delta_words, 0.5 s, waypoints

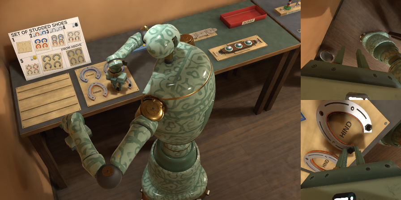R -207 1265 1155, -1 100 0, 94 0 -33, 24. L -328 1178 692, 0 100 0, 70 -1 71, 35. Base. Camera 1303, -1 77 64, 100 1 0

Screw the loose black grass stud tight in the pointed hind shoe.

R left 1 ccw 60 L right 0 B500500500
